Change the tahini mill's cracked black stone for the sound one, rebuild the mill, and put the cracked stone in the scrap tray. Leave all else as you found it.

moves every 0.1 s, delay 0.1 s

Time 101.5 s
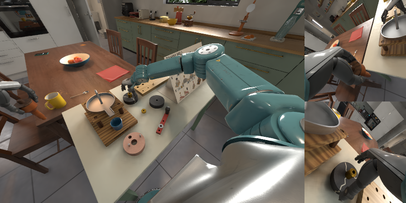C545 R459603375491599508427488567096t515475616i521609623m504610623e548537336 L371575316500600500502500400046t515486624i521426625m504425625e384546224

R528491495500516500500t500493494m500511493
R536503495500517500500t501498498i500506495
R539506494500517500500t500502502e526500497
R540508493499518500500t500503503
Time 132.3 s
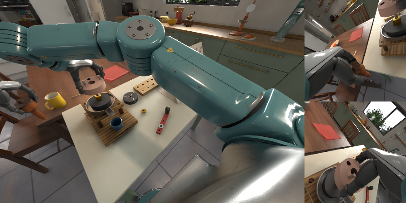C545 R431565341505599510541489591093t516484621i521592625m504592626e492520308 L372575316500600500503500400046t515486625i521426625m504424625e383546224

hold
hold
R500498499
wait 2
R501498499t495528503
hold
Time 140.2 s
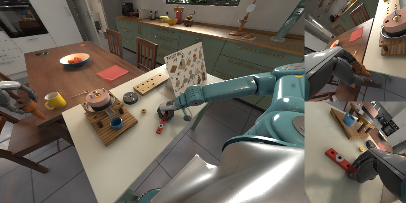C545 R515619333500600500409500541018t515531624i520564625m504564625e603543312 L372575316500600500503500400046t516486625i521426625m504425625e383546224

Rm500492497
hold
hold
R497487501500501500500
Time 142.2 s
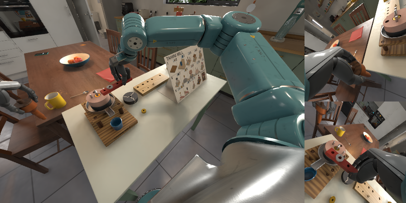C545 R454563346500600500426500567018t515531624i520564625m504564625e546518333 L372575316500600500503500400046t516486625i521426625m504425625e383546224

R457499510500504500500
R472509506500503500500
R487515503 Lt501472494
R497512502
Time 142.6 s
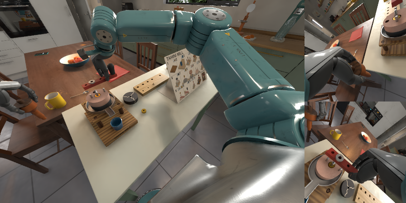C545 R442566349500600500429500570018t515531624i520564625m504564625e533519332 L372575316500600500503500400046t516486625i521426625m504425625e384546224

hold
hold
hold
hold
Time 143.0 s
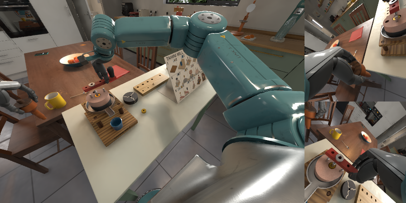C545 R441567349500600500429500570018t515531624i520564625m504564625e533519332 L372575316500600500503500400046t515486625i521426625m504425625e383546224

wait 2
R500505500
R501509499501499501500
R501511499t501523492i500484495m500491496
R500509500
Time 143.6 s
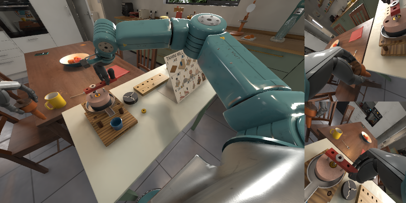C545 R441570349499600501428498569018t515531624i520564625m504564625e533521333 L372575316500600500503500400046t515486625i521426625m504425625e383546224

R500506500
hold
hold
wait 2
R500502501499500500500
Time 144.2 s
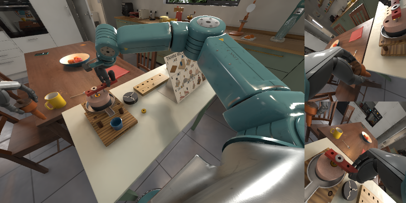C545 R441571349499600501428498569018t515530624i520563625m503564625e533521333 L372575316500600500503500400046t515486625i521426625m504425625e383546224

R500505501
R500507501
R500507500
R500504500
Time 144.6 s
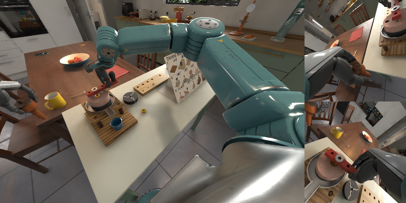C545 R441574349499600500428499569018t515530624i520563625m503564625e533523333 L372575316500600500503500400046t515486625i521426625m504425625e383546224

hold
hold
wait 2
R500501500
R500504500
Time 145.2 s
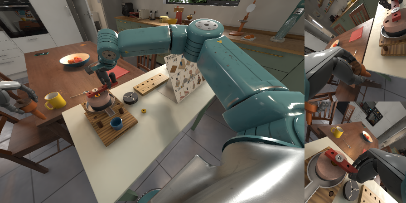C545 R441574349499600500428499569018t515530624i520563625m503564625e533523333 L372575316500600500503500400046t515486625i521426625m504425625e383546224

R500506500
R501506500
R501505500
R500505500
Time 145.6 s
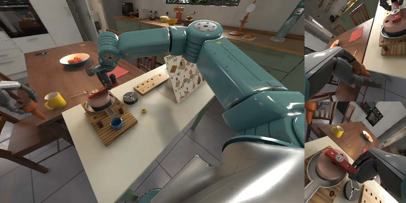C545 R441577349499600500428499569018t515530624i520563625m503564625e533524334 L372575316500600500503500400046t515486625i521426625m504425625e383546224

R500504500
hold
hold
hold
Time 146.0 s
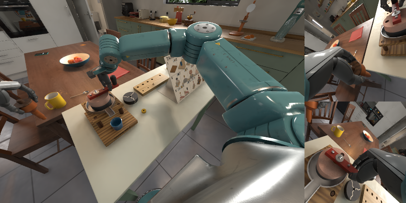C545 R441578349499600500428499569020t515529624i520564625m504564625e533525334 L372575316500600500503500400046t515486625i521426625m504425625e383546224

hold
Rt501513496i500491497m501495498
Rt500501500i500499500m500499500
Rt500499500i500501500m500501500
Rt500499500i500502500m500502500
Rt500499500i500502500m500502500
Rt500498500i500502500m500503500
Rt500491500i500507500m500508500
Rt500490500i500509500m500509500
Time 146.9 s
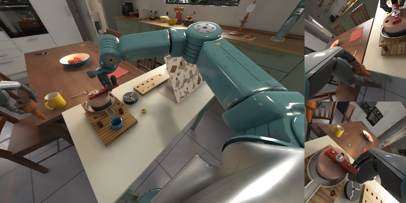C545 R441578349499600500428499569032t515523624i521570625m504571625e533525334 L372575316500600500503500400046t515486625i521426625m504425625e383546224

hold
hold
hold
hold
R500494500e500495499
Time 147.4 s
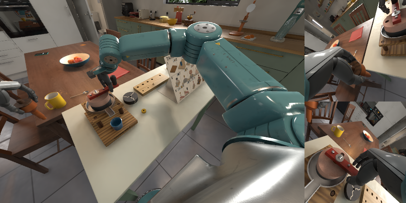C545 R441578349499600500428499569043t515518624i521575625m504576625e533525334 L372575316500600500503500400046t515486625i521426625m504425625e383546224

R500481500i501501500e500487497
R500467500
R500455500
R505452499t500503500i500498500
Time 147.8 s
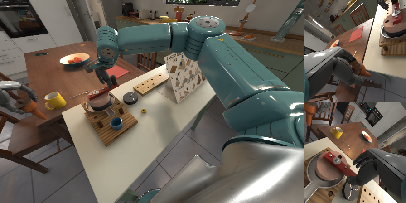C545 R441566349499600500428499569043t515518624i521576625m504576625e533519332 L371575316500600500503500400046t515486625i521426625m504425625e383546225

R515458498t501510499i499494499m501498500
R529472497500499500500t500503500i500498500m501499500
R543489495t500499500m500499500
R548508494499498500500
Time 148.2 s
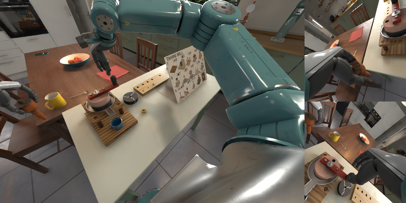C545 R450553348498600501427498569035t515523624i521573625m504574625e544514332 L371575316500600500502500400046t515486625i521426625m504425625e384546225

R543526494
R534540496499498499500t500499500
R525548497
R520551497500499499500e521519501
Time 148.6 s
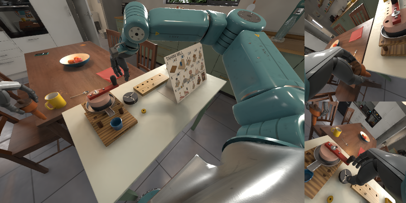C545 R468568346499600500426499567039t515520624i521574625m504574625e560522333 L371575316500600500503500400046t515486625i521426625m504425625e383546224

R518552497500499500500
R518551497500498500500
R518552498
R518552498500498499500
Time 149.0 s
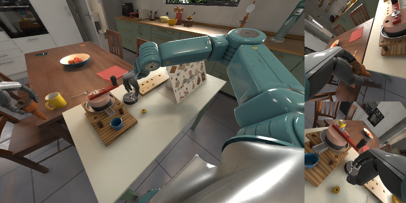C545 R474588345499600500424499565039t515520624i521574625m504574625e567532334 L371576316500600500503500400046t515486625i521426625m504425625e383547225

R518551497
R517546497500499500500
R514537498
R509524499500499500500
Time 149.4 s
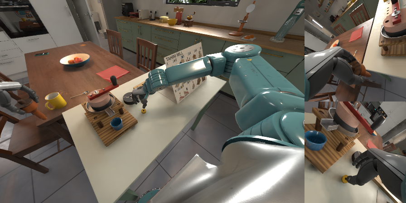C545 R482610344499600500423500564039t515520624i521574625m504574625e572541333 L371576316500600500503500400046t515486625i521426625m504425625e383546225

R504511500
R501503500
hold
hold
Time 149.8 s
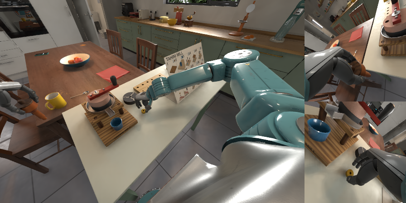C545 R483613344500600500423500563039t515520624i521574625m504574625e572542332 L371576316500600500503500400046t515486625i521426625m504425625e383546225

hold
R499507502
R500514504t500502500i500497500m500498500
R500517503t500508500i500491500m500492500e496505502
R500515501t500512500i500488500m500489500e495503502
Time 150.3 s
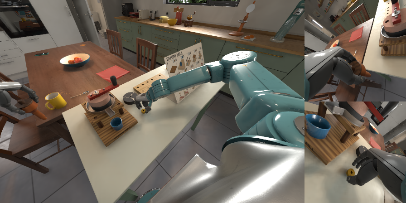C545 R483617345500600500423500564035t515522624i521571626m504572625e571543333 L371575316500600500502500400046t515486625i521426625m504425625e383546225

R500508500i500494500m500489500e497502501
R500502500t500501500i500495500m500495500
Rt501503499i499497499m501500500
Rt501509497i499494498m501499498
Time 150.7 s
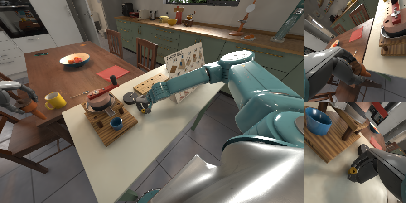C545 R483619345500600500423500563024t515526625i521564626m504566626e571544333 L371575316500600500503500400046t515486625i521426625m504425625e383546225

Rt501514496i499493497m500498498
Rt501511497i500494498
Rt500507498i500495498
R499494499
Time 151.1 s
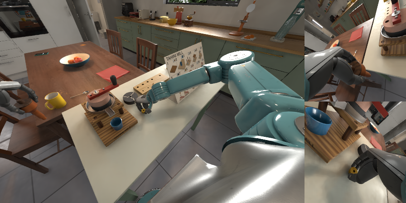C545 R483619345500600500423500563023t515527624i521564625m504566625e571544333 L371575316500600500503500400046t515486625i521426625m504425625e383546224

R498482499
R494468496500498500500i500495499m501498499
R487458490500496500500
R481454486500494500500t501509498i500494499
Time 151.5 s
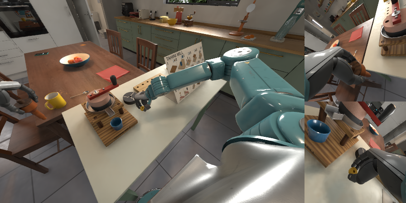C545 R481607343500600500421500561023t515527624i521564625m504567625e571539333 L371575316500600500503500400046t515486625i521426625m504425625e383546224

R479453485500494500500t501511497i499493498m500497499
R480453485499494499500t501512497m500496499
R480453484499494499500e483473501
R479453485500494500500i500492498
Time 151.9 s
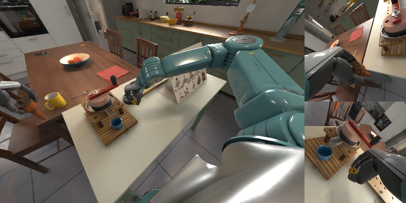C545 R471586336500600500415501553023t515528624i521564625m504567625e565530334 L371576316500600500503500400046t515486625i521426625m504425625e383547225

R479454485500494501500
R479456486500494500500
R476455487500493500500
R469461492500493500500
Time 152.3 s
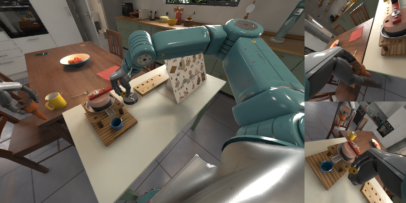C545 R461567330500600500410500545022t515528624i522564625m504567625e556521334 L371576316500600500503500400046t515486625i521426625m504425625e384547225

R460471499500493500500
R454485507500493500500e457493498
R451498514500493501500e457498497
R453505517500494501500e458505497
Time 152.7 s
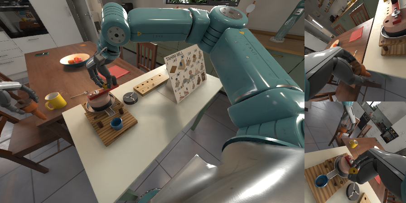C545 R444561332500600499407501536022t515528624i522564625m504567625e539516332 L371575316500600500503500400046t515486625i521426625m504425625e384546224

R458507517500495501500
R469511513501496501500
R483516508
R495515503
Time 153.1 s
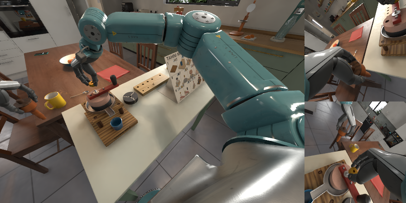C545 R431565337500600500405500531022t515528624i522564625m504567625e527520331 L372575316500600500503500400046t515486625i521426625m504425625e383546224

R500508501500500500500
hold
R500500500
hold
hold
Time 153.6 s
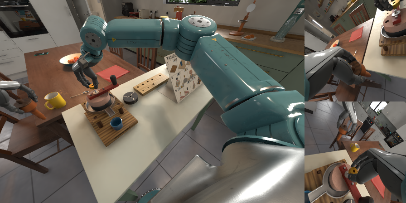C545 R431567338500600500405500531022t515528624i522564625m504567625e526521331 L372575316500600500503500400046t515486625i521426625m504425625e383546224

R500501499
R500503499501500501500
R500504499
R500505499
R500506500
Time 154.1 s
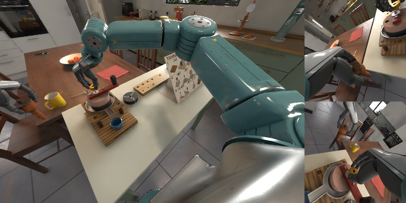C545 R430568337499600500405499531022t515528624i522564625m504567625e527521331 L372575316500600500503500400046t515486625i521426625m504425625e383546224

R500506500
R500505500t502511498m500495499
R500505500
R500506500
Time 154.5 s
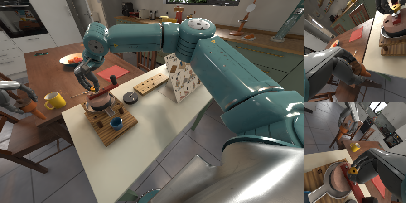C545 R430571337499600501405499531022t515527624i522563625m504566625e527523332 L372575316500600500503500400046t515486625i521426625m504425625e383546224

R500505499
R500500500
hold
R500500499
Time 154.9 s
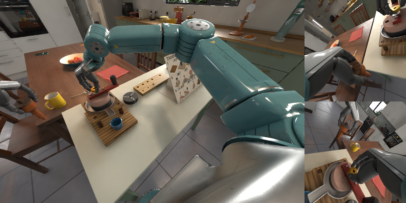C545 R430571337499600500405499531022t515527624i522563625m504566625e527523332 L372575316500600500503500400046t515486625i521426625m504425625e383546224

hold
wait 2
R500500499499520499500t501510497i499494498m500497498
R499501500499539499500t501504499i500497499m500499499
R499501500500551499500t501499500i500501500m500499500
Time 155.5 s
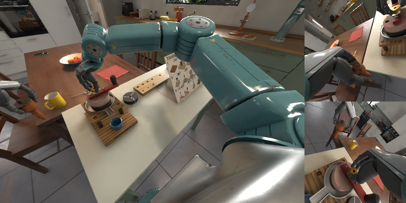C545 R430571337500600499422501562023t514527624i522564625m504567625e524519330 L372575316500600500503500400046t515486625i521426625m504425625e383546224

R499501501500557499500i500499500m500499500
R500501502501560499500t501500500i500499500
R500500502502562499500
R501500501502559500500
